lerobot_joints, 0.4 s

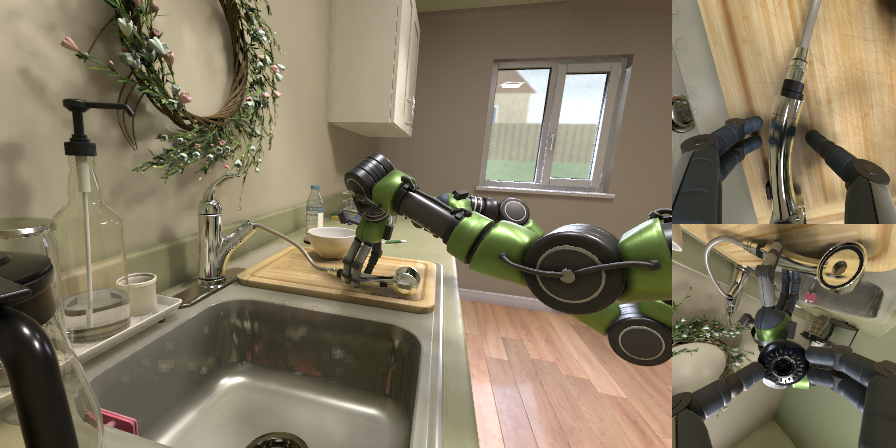R joints 12 11 123 45 -42 -147, 644 -160 350, 60 78 -14, -75 49 -45, 39, tips 0 -28 128, 12 29 131, -12 29 131. L joints -20 60 51 38 -92 102, 750 -94 218, 21 -4 -98, -21 -98 0, 46, tips 0 32 145, 12 -31 147, -12 -31 147. Torso joints 496. Camera 538 607 468, 36 -91 -18, -93 -37 4
{"right_j1.pos": 11.8, "right_j2.pos": 11.2, "right_j3.pos": 123.3, "right_j4.pos": 44.7, "right_j5.pos": -42.1, "right_j6.pos": -147.1, "right_grip.pos": 31, "right_thumb_x.pos": 0.0, "right_thumb_y.pos": -27.6, "right_thumb_z.pos": 128.2, "right_index_x.pos": 11.5, "right_index_y.pos": 28.5, "right_index_z.pos": 130.9, "right_middle_x.pos": -11.5, "right_middle_y.pos": 29.3, "right_middle_z.pos": 130.6, "left_j1.pos": -20.4, "left_j2.pos": 60.4, "left_j3.pos": 51.2, "left_j4.pos": 37.6, "left_j5.pos": -92.1, "left_j6.pos": 102.1, "left_grip.pos": 37, "left_thumb_x.pos": 0.0, "left_thumb_y.pos": 32.2, "left_thumb_z.pos": 145.4, "left_index_x.pos": 11.5, "left_index_y.pos": -30.9, "left_index_z.pos": 146.7, "left_middle_x.pos": -11.5, "left_middle_y.pos": -31.3, "left_middle_z.pos": 146.5, "t1.pos": 496.4}

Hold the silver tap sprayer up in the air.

{"right_j1.pos": 11.8, "right_j2.pos": 11.2, "right_j3.pos": 123.3, "right_j4.pos": 44.7, "right_j5.pos": -42.1, "right_j6.pos": -147.1, "right_grip.pos": 20, "right_thumb_x.pos": 0.0, "right_thumb_y.pos": -24.3, "right_thumb_z.pos": 127.5, "right_index_x.pos": 11.5, "right_index_y.pos": 24.6, "right_index_z.pos": 129.4, "right_middle_x.pos": -11.5, "right_middle_y.pos": 27.8, "right_middle_z.pos": 129.2, "left_j1.pos": -17.8, "left_j2.pos": 58.5, "left_j3.pos": 53.3, "left_j4.pos": 45.3, "left_j5.pos": -90.7, "left_j6.pos": 102.5, "left_grip.pos": 24, "left_thumb_x.pos": 0.0, "left_thumb_y.pos": 20.1, "left_thumb_z.pos": 143.2, "left_index_x.pos": 11.5, "left_index_y.pos": -20.3, "left_index_z.pos": 145.6, "left_middle_x.pos": -11.5, "left_middle_y.pos": -21.6, "left_middle_z.pos": 145.4, "t1.pos": 496.4}
